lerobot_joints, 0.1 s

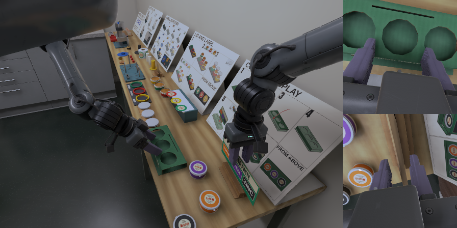R joints 73 55 -122 114 -50 -28 95, 311 -289 108, 2 -2 -100, 73 -68 3, 30. L joints 37 26 -124 100 35 -50 57, 270 -3 42, 52 -38 -77, -59 -81 0, 70. Torso joints 681. Base. Camera -124 -360 558, 66 47 -59, 57 -82 -1
{"right_j1.pos": 73.0, "right_j2.pos": 55.0, "right_j3.pos": -121.9, "right_j4.pos": 113.8, "right_j5.pos": -50.1, "right_j6.pos": -27.7, "right_j7.pos": 95.4, "right_grip.pos": 32, "left_j1.pos": 37.4, "left_j2.pos": 26.1, "left_j3.pos": -123.6, "left_j4.pos": 100.4, "left_j5.pos": 35.1, "left_j6.pos": -50.3, "left_j7.pos": 56.7, "left_grip.pos": 75, "t1.pos": 681.2, "forward.pos": 0.0, "left.pos": 0.0, "turn_left.pos": 0.0}

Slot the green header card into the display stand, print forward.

{"right_j1.pos": 72.5, "right_j2.pos": 54.7, "right_j3.pos": -121.9, "right_j4.pos": 113.3, "right_j5.pos": -49.4, "right_j6.pos": -27.9, "right_j7.pos": 95.0, "right_grip.pos": 32, "left_j1.pos": 37.3, "left_j2.pos": 26.0, "left_j3.pos": -123.4, "left_j4.pos": 100.0, "left_j5.pos": 34.4, "left_j6.pos": -50.1, "left_j7.pos": 57.1, "left_grip.pos": 75, "t1.pos": 681.0, "forward.pos": 0.0, "left.pos": 0.1, "turn_left.pos": 0.0}
